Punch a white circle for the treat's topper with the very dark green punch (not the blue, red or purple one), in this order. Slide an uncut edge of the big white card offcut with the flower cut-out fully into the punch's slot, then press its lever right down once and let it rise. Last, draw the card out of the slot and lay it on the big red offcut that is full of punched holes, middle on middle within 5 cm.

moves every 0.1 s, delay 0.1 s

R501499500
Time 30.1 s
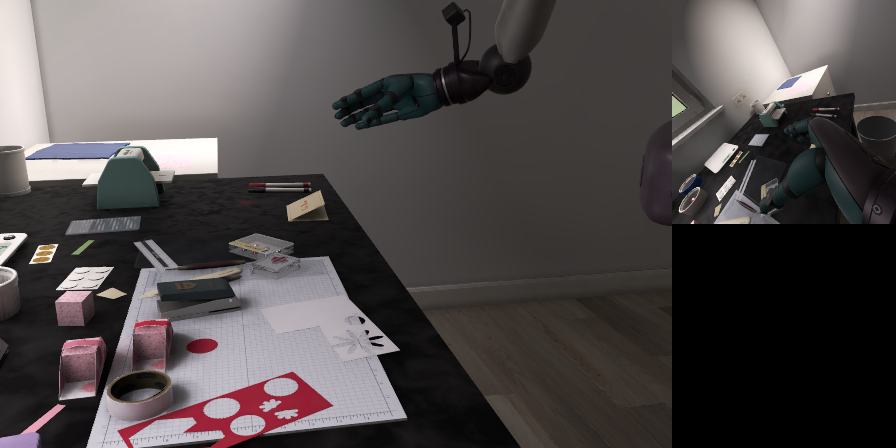C517 R508532502415541468464498593096t515488623i521606624m504606625r487607622l472604602e582433468

hold
Ri501500500r500489501l500498501
Ri502500500m501500500r500458494l502476507
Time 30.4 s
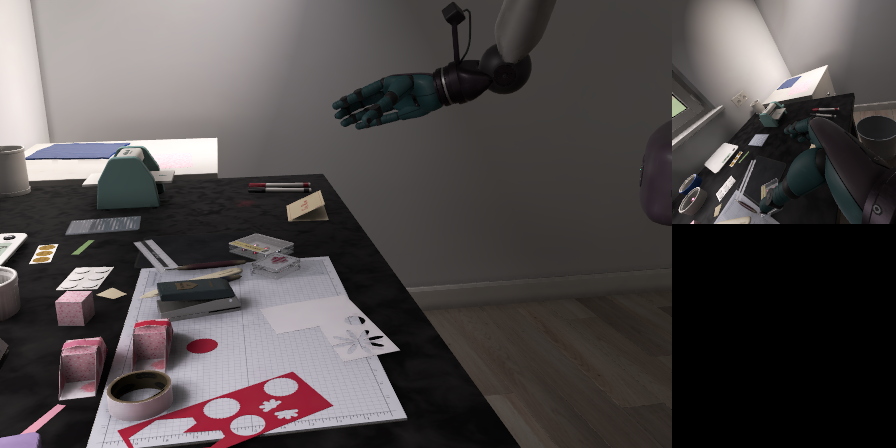C517 R508532502415541468464498593096t515488623i521606624m504606625r487604622l472604603e582433468

Rm502500500r502437467l506446496
Rm502500500r503451448l507440468
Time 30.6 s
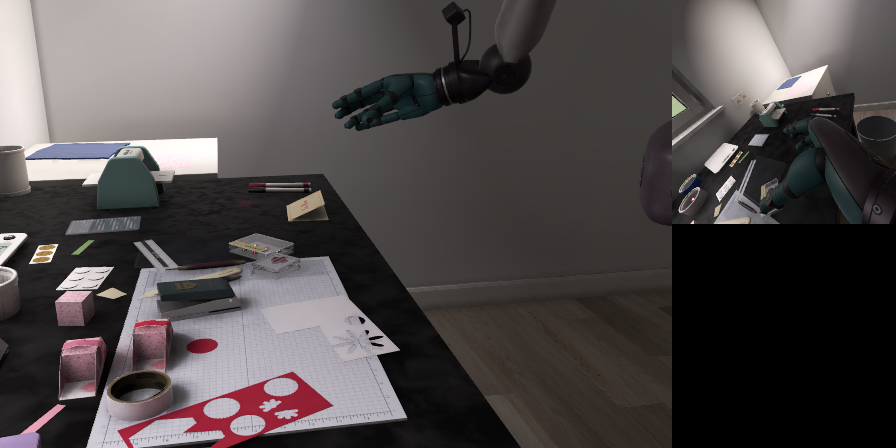C517 R508532502415541468464498593096t515488623i523605624m505606625r488560612l474574609e582433468

Ri501500500l505464455
Rl501490466
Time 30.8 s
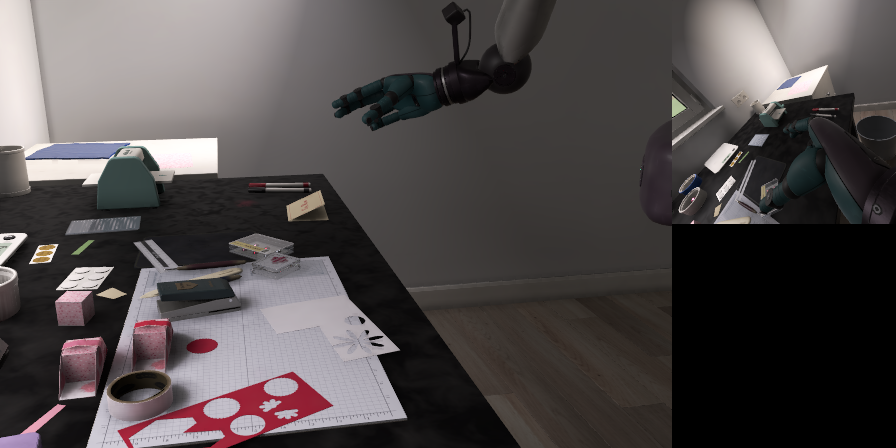C517 R508532502415541468464498593096t515488623i523605624m506606625r490539574l479538576e582433468

Rl500501485
Rt500501500i500499500m500499500r500501495
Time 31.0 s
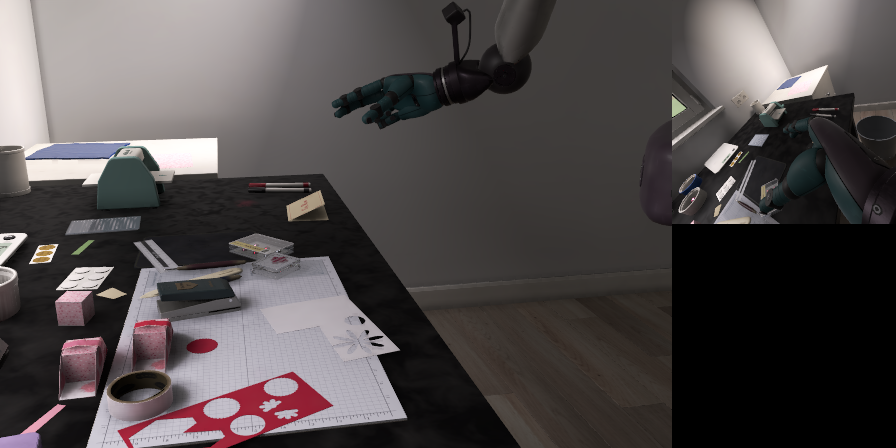C517 R508532502415541468464498593096t515488623i524605624m506606625r490539570l478538562e582433468

R500500493502499499500t500512501i500485501m500488500l500501497
R500499484505496498500
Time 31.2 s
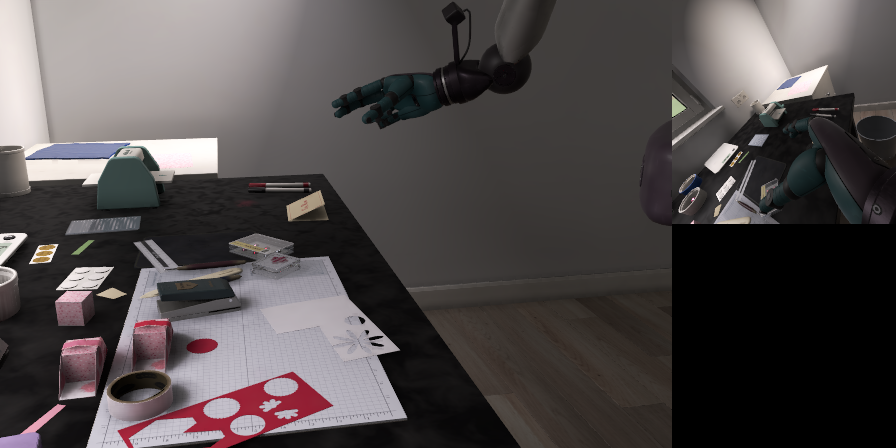C517 R508532502415542468464498593095t515492624i524600625m506602625r490540567l478539560e582432467

R498499472509493496500t500507501i500495500m500488500
R498499461513491495500t500505500i500498500m500495500
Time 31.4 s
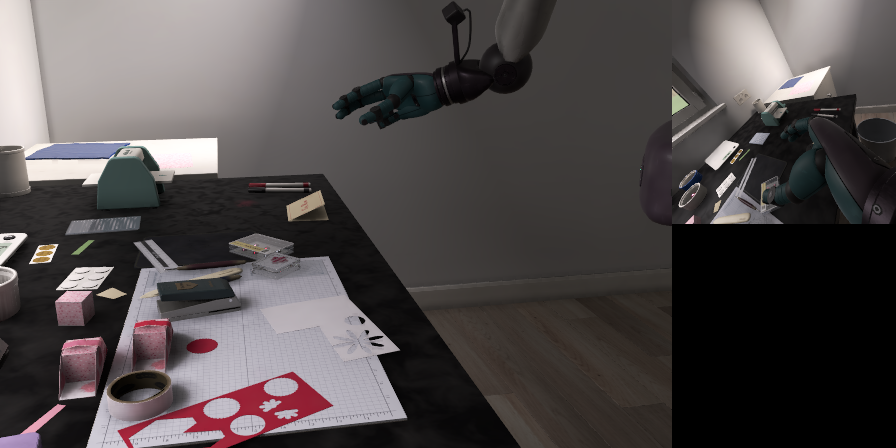C517 R508532498417545467460494592079t515499624i524592625m506594625r490540566l478539559e582431465

R497499454516489494500t500505500i500497500m500499500
R497499450517488493500t500516501i500491501m500496500r500500498l501500498
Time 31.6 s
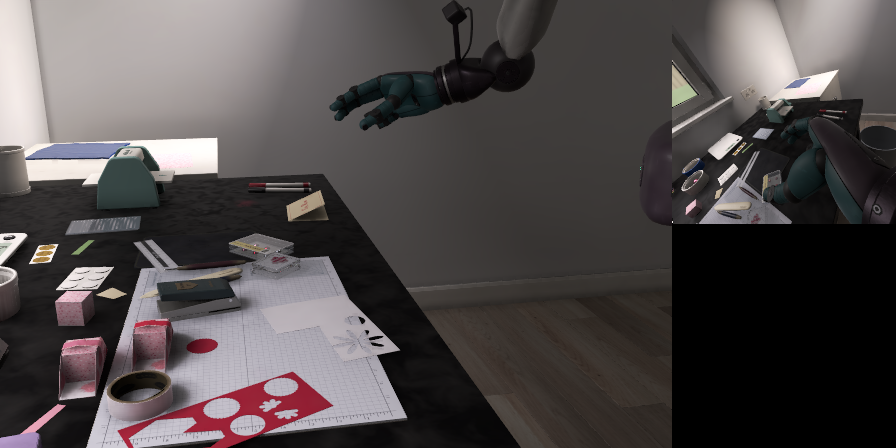C517 R507532490421551466454487588074t515502624i524591625m506592625r490540566l478539559e581429462

R496499449517488492500t500506500i500497500r500500499l501500500
R496499448517488492500t500497500i500502500m500499500r500500501
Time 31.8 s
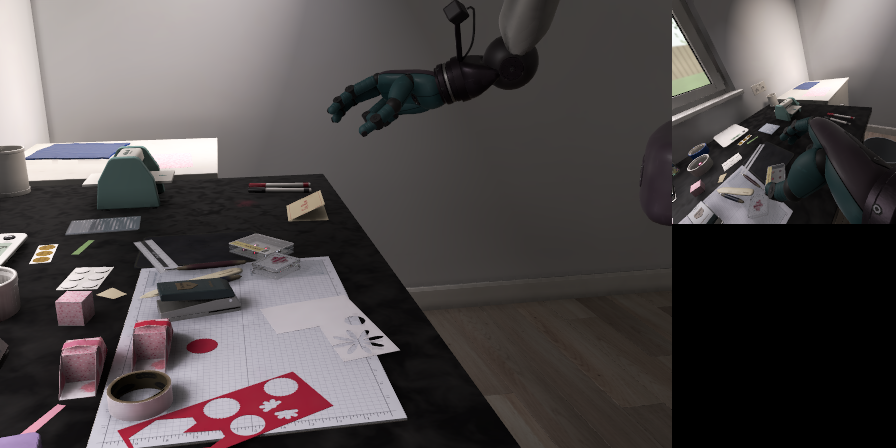C517 R506532480426559466447480582062t515510625i524586626m506589625r490540565l479539558e580427457

R496499448517488493500m500502500r500500501l500500501
R496499447517488493500
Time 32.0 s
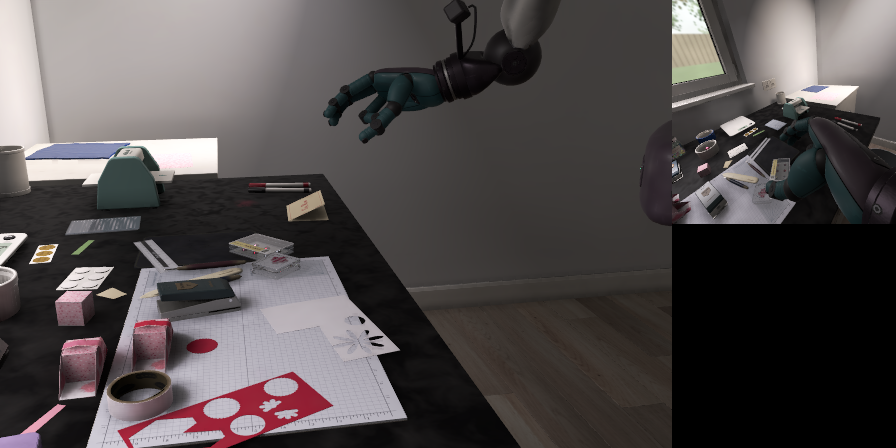C517 R506532471432566468440474576070t515505625i524590626m506590625r490540566l479539559e580425451

R497499447517488493500
R497499447517487492500
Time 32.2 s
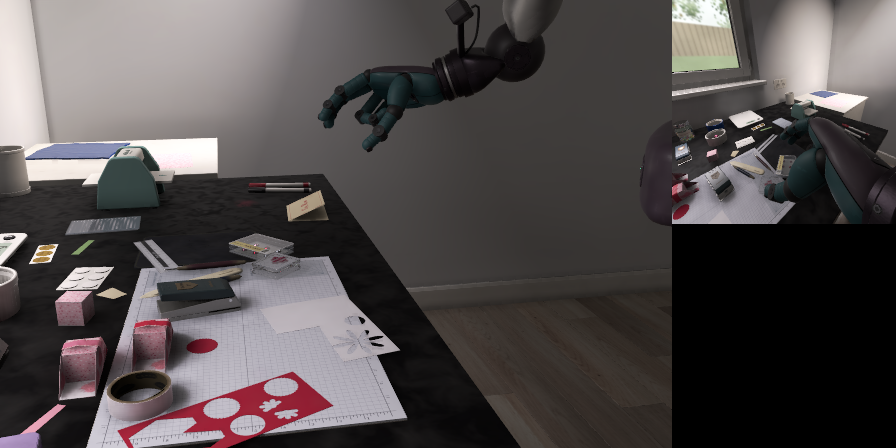C517 R505533459439574471432468566072t515503625i524590626m506591625r490540566l479539559e580423445

R497500448517487492500
R496500448517488492500
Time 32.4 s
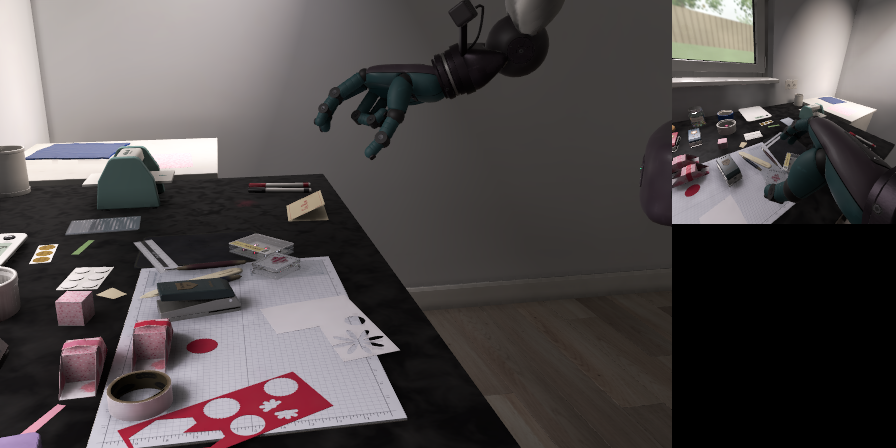C517 R505533452443578474426466559072t515503625i524590626m506591625r490540566l479539559e580421440

R497501447517488493500
R497502447517488493500
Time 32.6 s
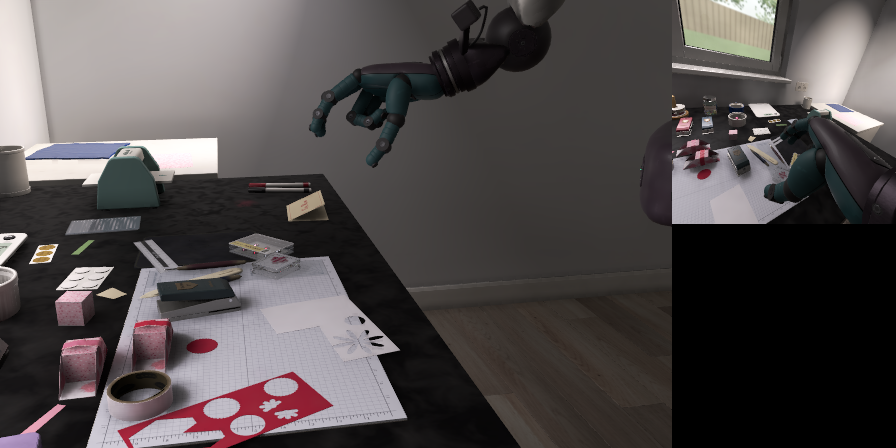C517 R504533440450584480419463547072t515503625i524590626m506591625r490540566l479539559e581419434

R497505448517488493500
R497508449517488492500
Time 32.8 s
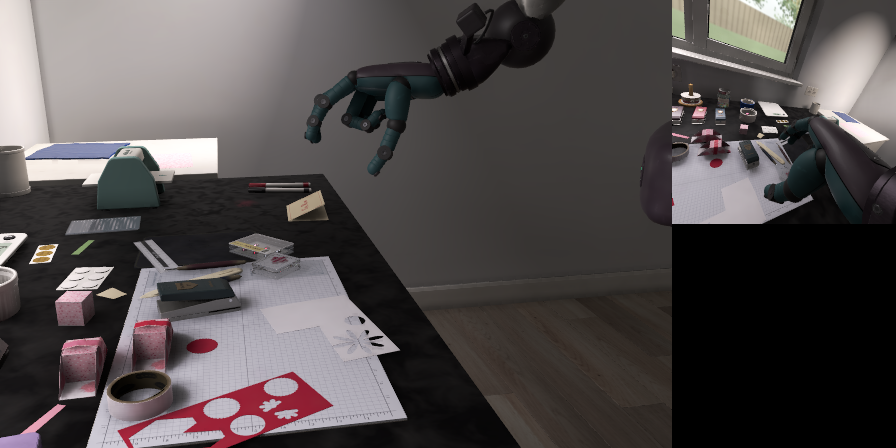C517 R503534433454587484416463539072t515503625i524590626m506591625r490540566l479539559e581418428

R497510451517488492500
R497512452517488493500
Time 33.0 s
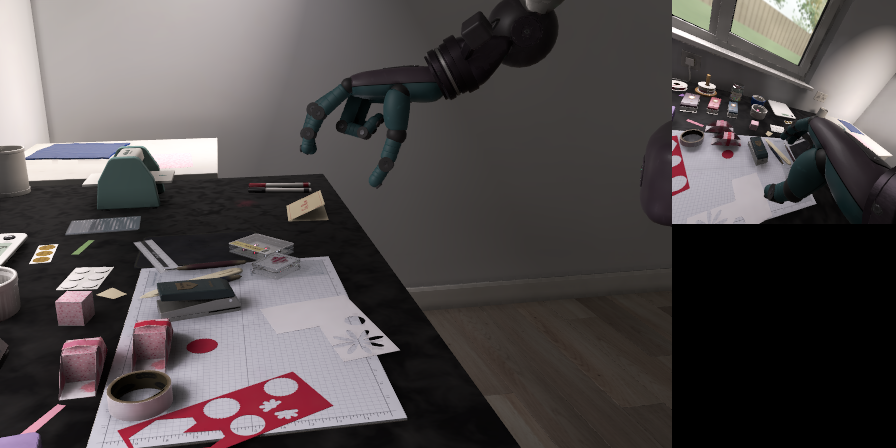C517 R503536425460591491411464529072t515503625i524590626m506591625r490540566l479539559e581418423

R498513456515489494500e491504469
R498513461513490494500
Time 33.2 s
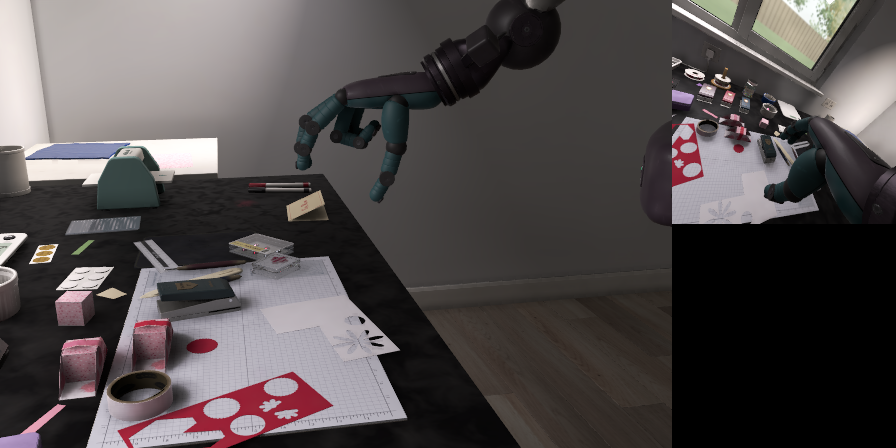C517 R502539416464593497408465518072t515503625i524590626m506591625r490540566l479539559e579419418

R499510473510493496500
R500505486
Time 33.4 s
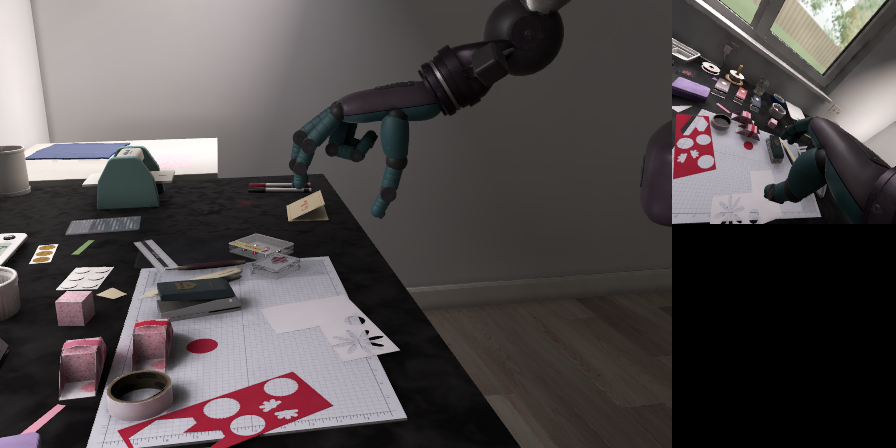C517 R502541411467594502406467511072t515503625i524590626m506591625r490540566l479539559e578420413

R501501496502498499500
hold
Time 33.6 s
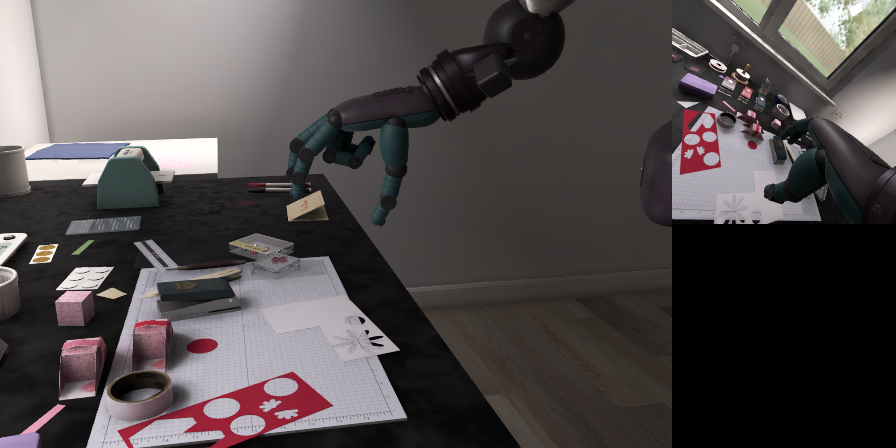C517 R502542409468595504406467509072t515503625i524590626m506591625r490540566l479539559e577420412

hold
R501501500t500499500m500499500
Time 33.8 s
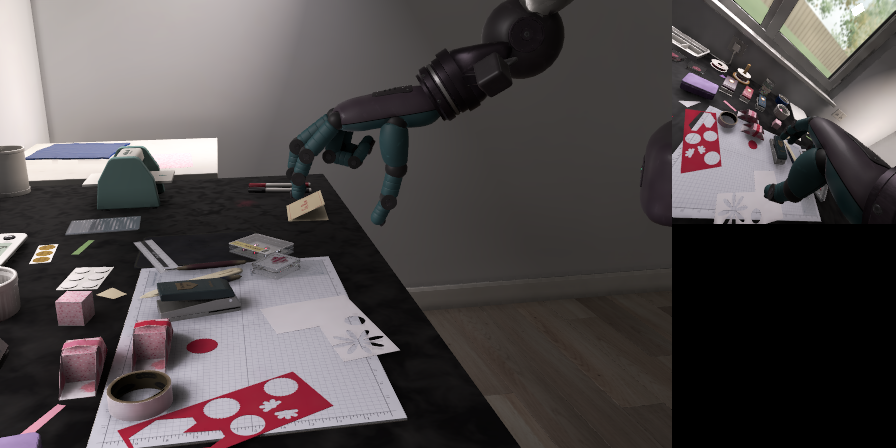C517 R502542410468595503406468509072t515503625i524590626m506591625r490540566l479539559e577420412

R502507503500497498500t500502500m500498500
R502515506500493495500t501514500i500494500m500493499r500500498l500500499
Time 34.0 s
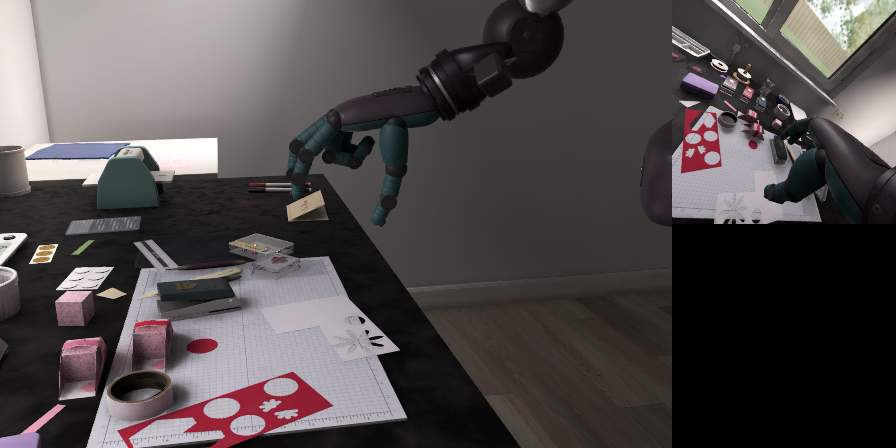C517 R502543410468595503405468508072t515503625i524590626m506590625r490540566l479539559e577421413

R503523509500490493500t500503500i500497500m500498500r499500500l500500501
R503529510500488492500t500510500i500494500m500494500r500500499l500500499
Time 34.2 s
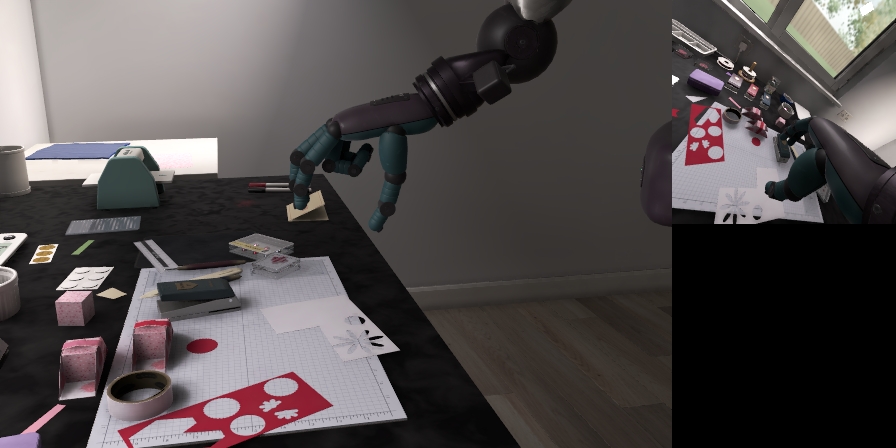C517 R502547411472596502404472502060t516511625i524586626m506586625r490540565l479539559e573422415

R504532511500487491500t499495499i500501499m500502500r500500501l500500501
R504532511500486490500m500502500
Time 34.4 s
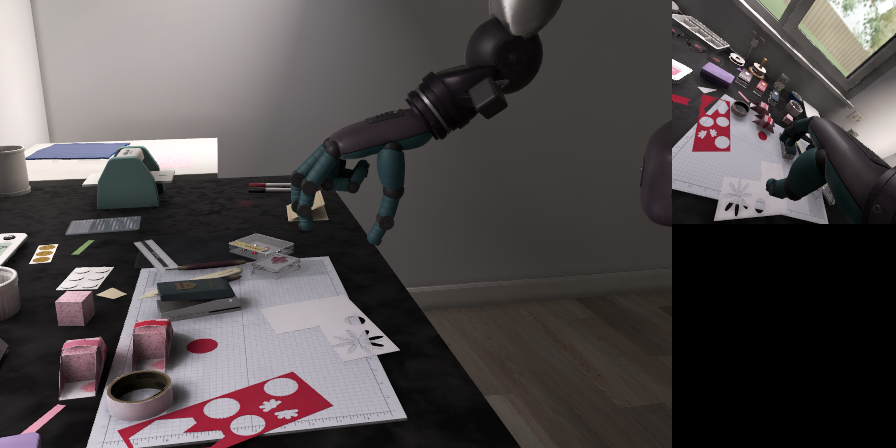C517 R503553413478597500403478494058t515512625i524585625m506585625r490540565l478539559e568425420

R503531511500486490500i500503500
R503531511500486490500t500498500
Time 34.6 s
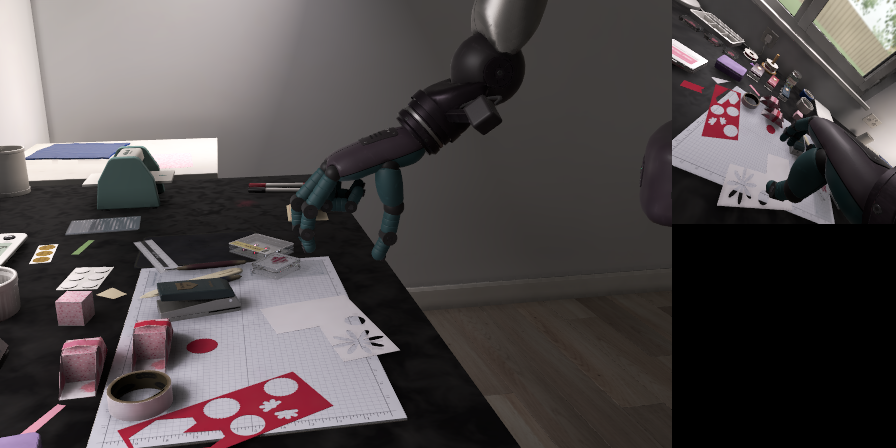C517 R504559415484599498402484485066t515507624i524587625m506587625r490540566l478539560e564428425

R503531511500486491500
R504532511500486491500
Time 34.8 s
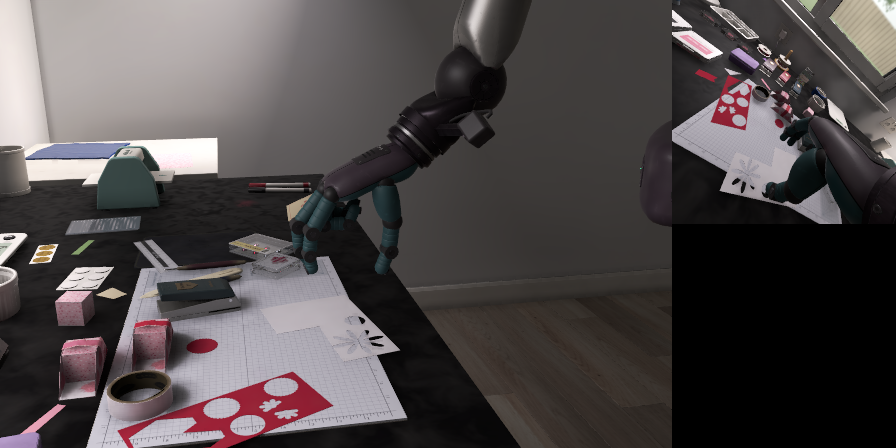C517 R504564416491600497403490477066t515506624i524588625m506588625r490540566l478539560e560432432

R504531509500488492500
R503530507500490493500
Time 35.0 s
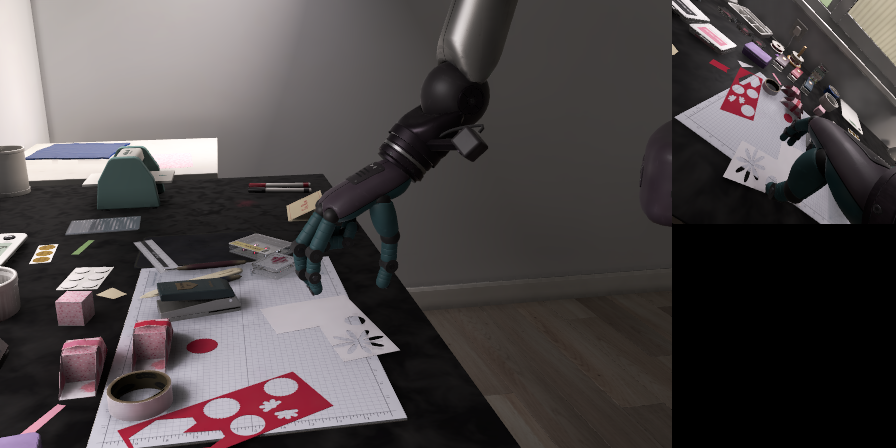C517 R505570418496600497405496469066t515506624i524588625m506588625r490540566l478539560e557436439

R502526504500494496500
R501522502
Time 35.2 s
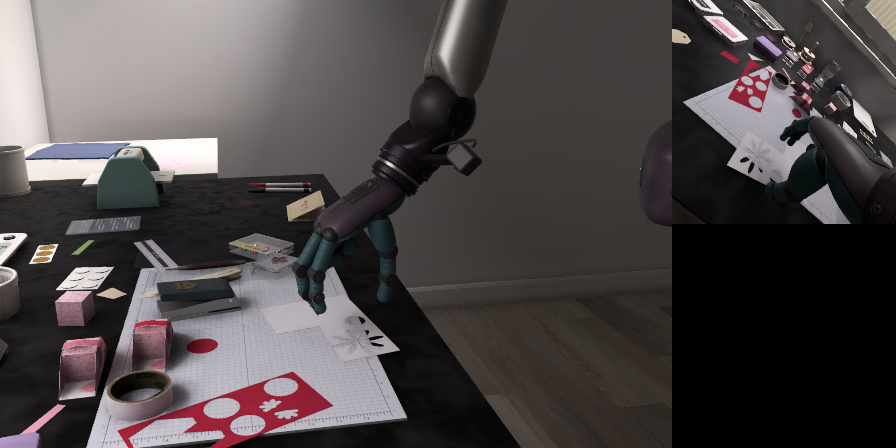C517 R505576419500600497407499464066t515506624i524588625m506588625r490540566l478539560e554440443

R501517501
R501513500
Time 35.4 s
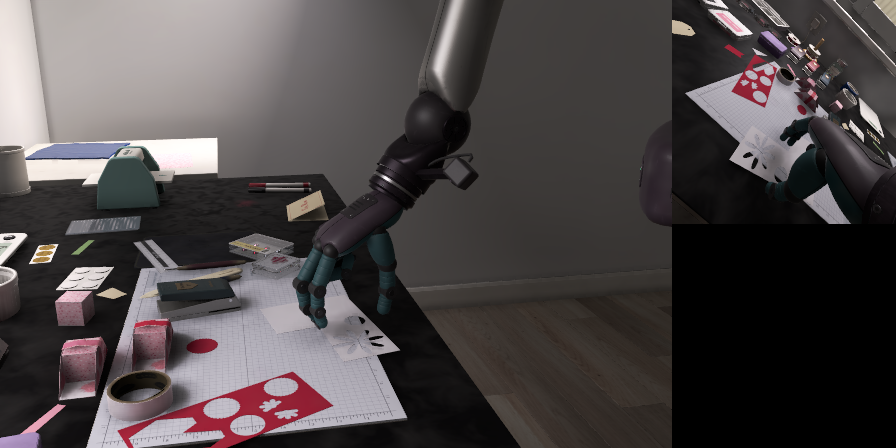C517 R505579419500600497407499464066t515506624i524588625m506588625r490540566l478539560e551443443

R501508500
hold
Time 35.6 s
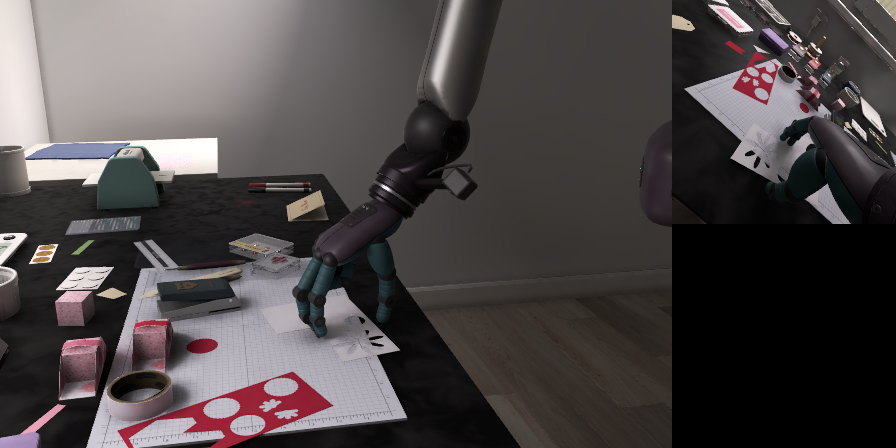C517 R505581419500600497407499464066t515506624i524588625m506587625r490540566l478539560e550444443

hold
Rt500505500i500495500m500495501
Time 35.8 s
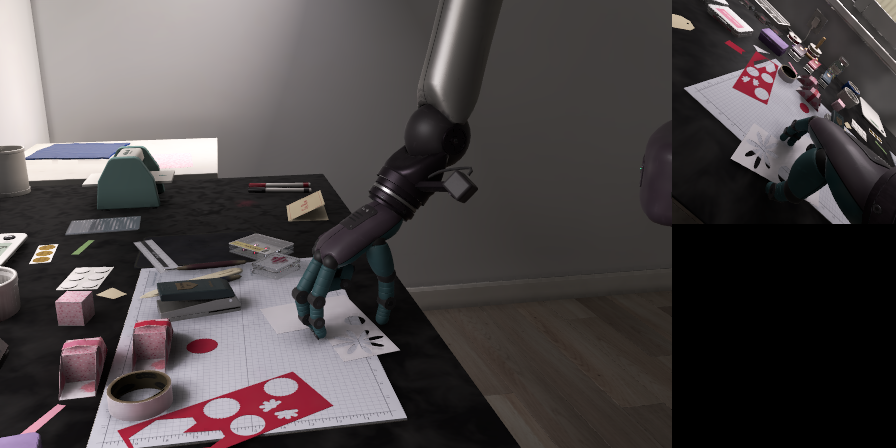C517 R505581419499600497407498464066t515506624i524588625m506587625r490540566l478539560e550445442

hold
Rt500505500i500495500
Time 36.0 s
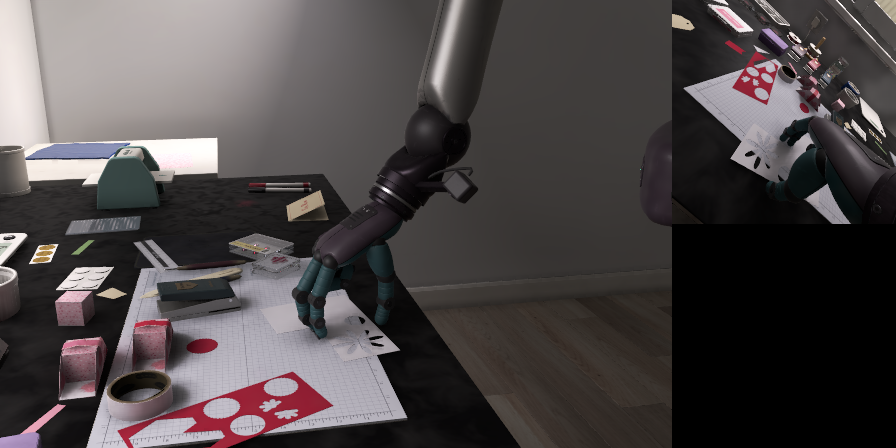C517 R505581419499600497407498464060t515510624i524584625m506586625r490540566l478539560e550445442

Rt500505500i500495500m500495500
Ri500495500
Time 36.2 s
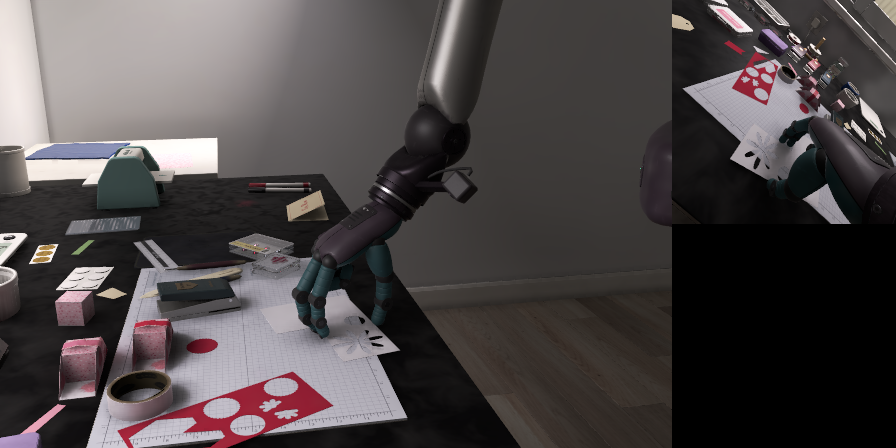C517 R505581419499600497407498464056t515512624i524581625m506585625r490540566l478539560e550445442

Rt500504500i500495500m500495500
Rt500504500i500499500m500500501
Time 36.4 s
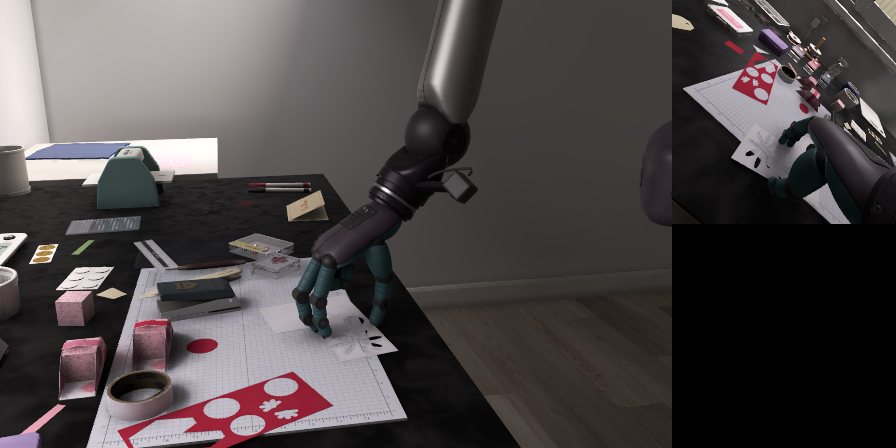C517 R505581419499600497407498464053t515514624i524579626m506584625r490540566l478539560e550445442

hold
Rt500504500
Rt500504500m500501500
Rt500504500
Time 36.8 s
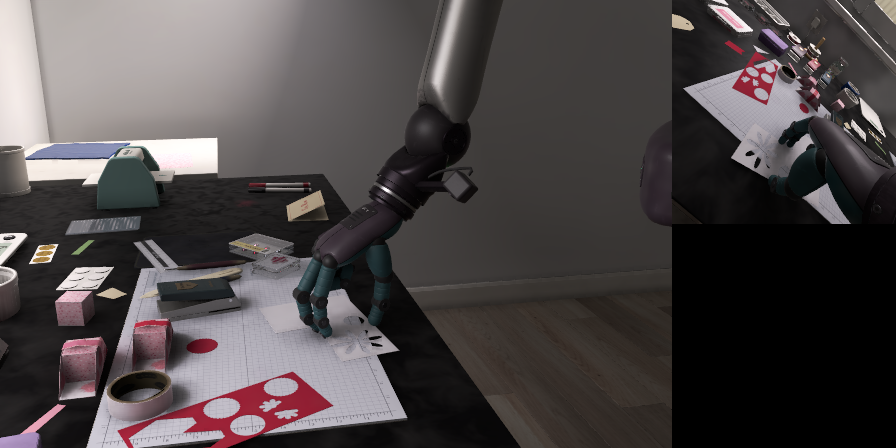C517 R505581419499600497407498464050t515517624i524580626m506585625r490540566l478539560e550445442

Rt500504500i500499500
Ri500499500
Rt500504500
Ri500499500
Rt500504500
hold
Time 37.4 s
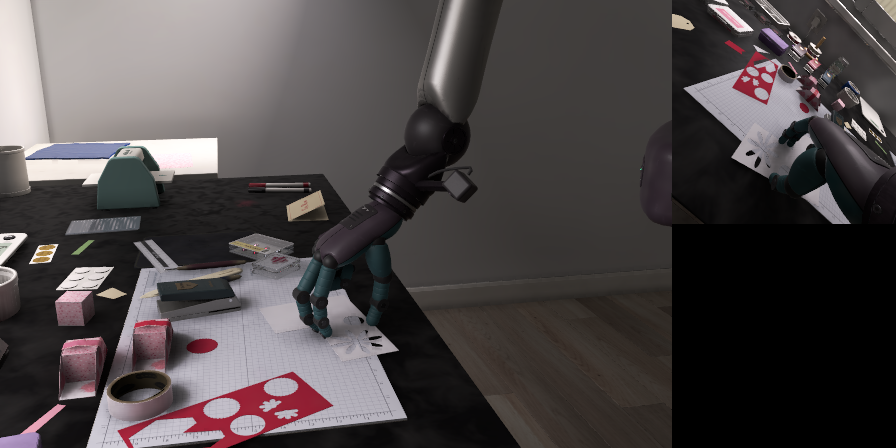C517 R505581419500600497407499464048t515520625i524581626m506585625r490540566l478539560e550445442

Rt500504500
hold
Rt500505500
Ri500499500
Rt500501499
Rt501506498i500497499m500497500r500500499l501500499
Rt501509498i499495499m500496500r500500497l501500497
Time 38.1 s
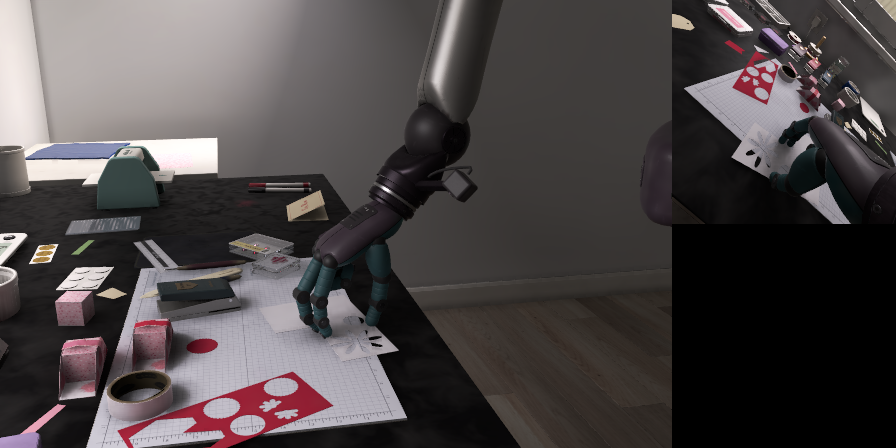C517 R505581419500600497407499464048t515520625i524581626m506585625r490540566l478539560e550445442

Rm500496500
Rr500500497l501500497
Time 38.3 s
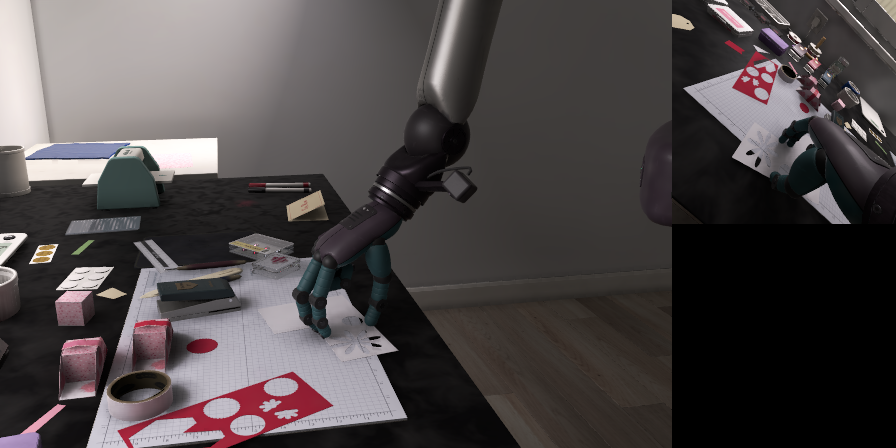C517 R505581419499600497407498464047t514521624i524582625m506584625r490540564l479539557e550445442

Rr500500497l501500497
R503500501
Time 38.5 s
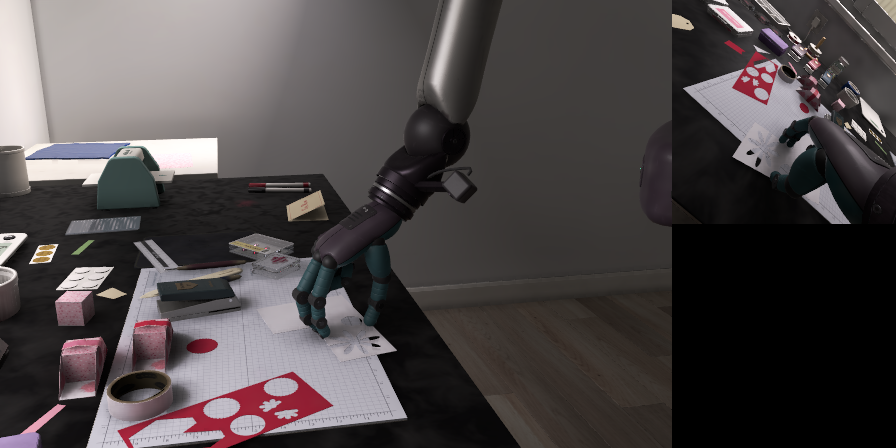C517 R505581419499600497407498464047t514521624i524582625m506584625r490540562l479539556e550445442

R503499500r500500497l500500498
R503497500
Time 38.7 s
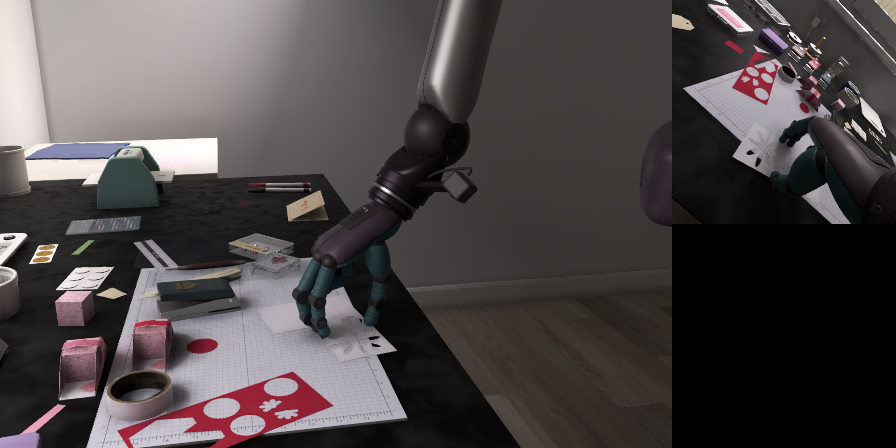C517 R505581419500600497407499464047t514521624i524582625m506584625r490540561l479539555e550444442

R502494500r500501497l500500498
R500489504
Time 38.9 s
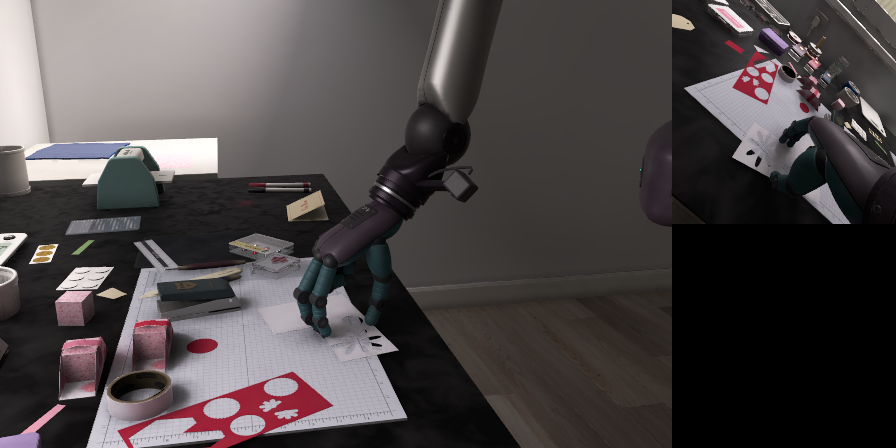C517 R505580419500600497407499464047t514521624i524582625m506584625r490540559l479539554e551444443

R499484509
R497487517r499501499l500501499
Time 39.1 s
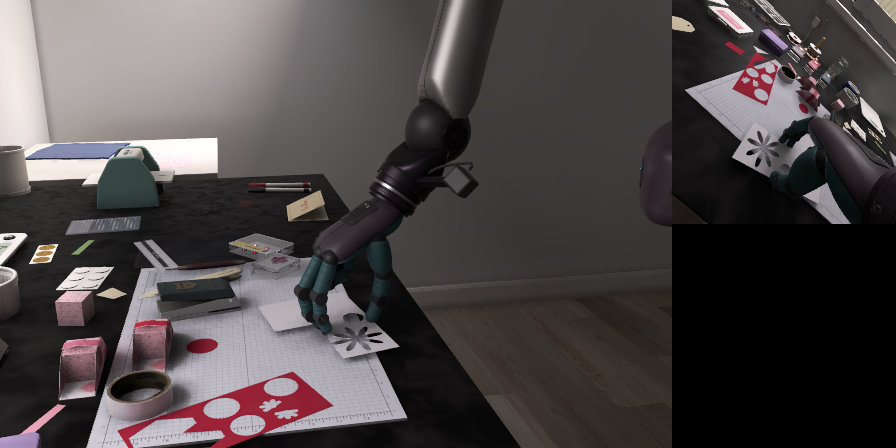C517 R505579420500600497407499464047t514521624i524582625m506584625r490540558l479539553e553442444

R496492524
R494498530
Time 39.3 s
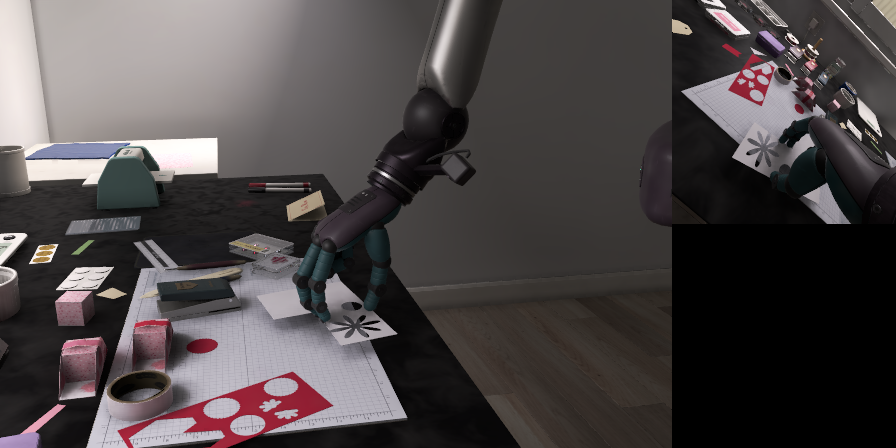C517 R504576423500600497407499464047t514521624i524582625m506584625r490541557l479540552e555441449

R493501532r500501499l500501499
R490504529e507513532
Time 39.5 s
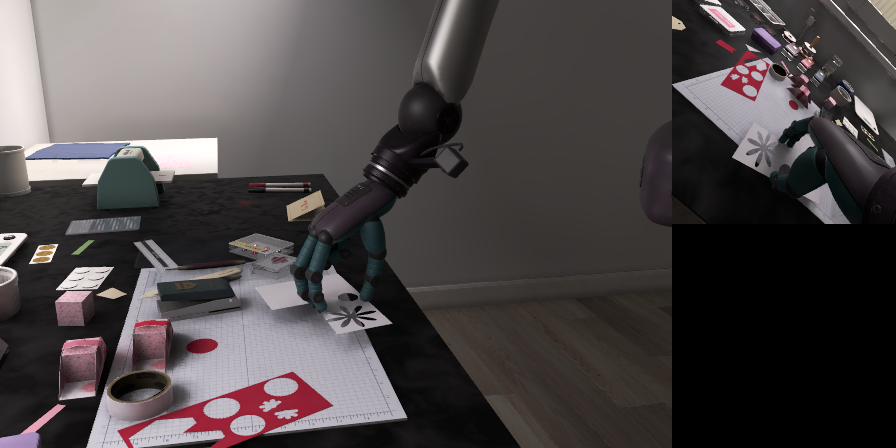C517 R503576429500600497407499464047t514521624i524582625m506584625r490541557l478540552e557443455

R488506523
R491505513r500502499l500501500
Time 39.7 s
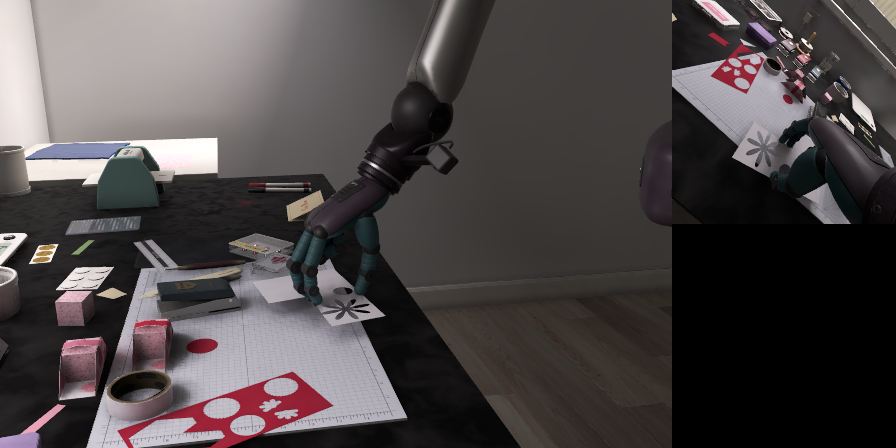C517 R501577434500600497407499464047t514521624i524582625m506584625r490542556l478541551e558445460

R496503506
hold
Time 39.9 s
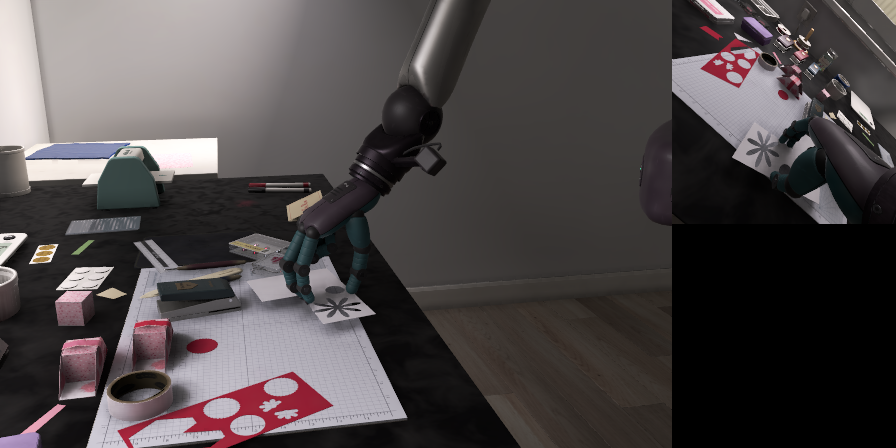C517 R499578436500600497407499464047t514521624i524582625m506584625r490543556l478542551e558447462

hold
hold
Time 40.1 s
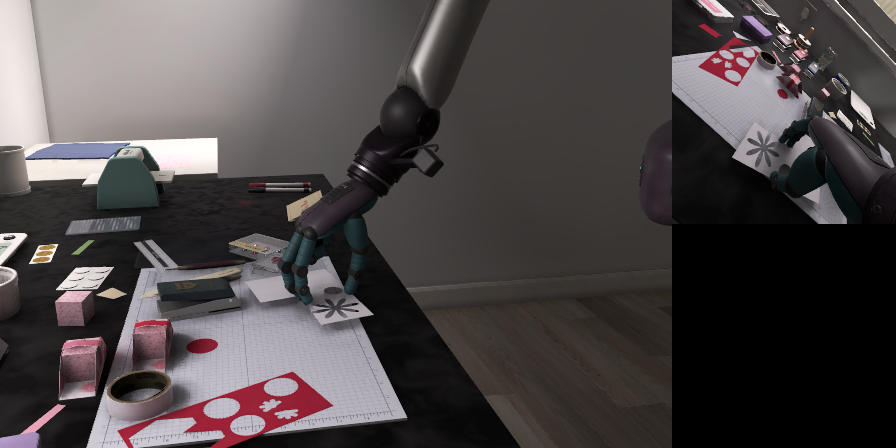C517 R499578436500600497407499464047t514521624i524582625m506584625r490543556l478542551e558447462

hold
hold
R502498500
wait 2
